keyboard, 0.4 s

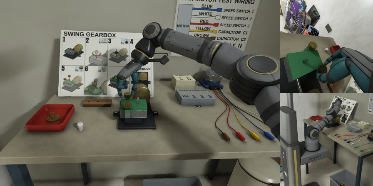R -35 238 498, -1 100 1, -85 0 -53, 17, tips 13 19 105, 13 60 105, 5 36 62. Base. Camera 1179, 2 42 91, 100 -4 0

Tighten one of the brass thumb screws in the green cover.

> s1 x3 thumb 0 3 0 index 0 -4 0
